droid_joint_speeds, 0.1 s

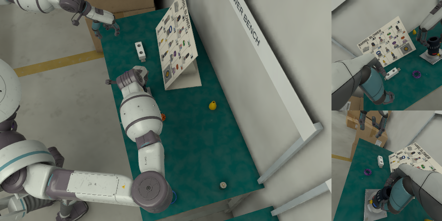R joints -38 128 79 121 76 -56 39, 693 -84 124, 1 -1 -100, 80 60 0, 42, tips 22 24 153, 30 86 154, 5 86 154. L joints 150 61 -103 114 87 -60 29, 732 216 195, -1 0 -100, -89 46 1, 38, tips 21 -18 153, 21 -98 155, 9 -54 93. Torso joints 282. Base. Camera 330 -762 1340, 28 36 -89, 78 -63 -2

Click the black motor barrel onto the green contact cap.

[0.01, 0.01, 0.00, 0.00, 0.01, -0.01, 0.00, 0.77, 0.000, 0.000, 0.000, 0.000, 0.000, 0.000, 0.000, 0.000, 0.000, 0.00, 0.00, 0.00, 0.00, 0.00, 0.00, 0.00, 0.68, 0.000, 0.000, 0.000, 0.000, 0.000, 0.000, 0.000, 0.000, 0.000, 0.000, 0.000, 0.000, 0.00]
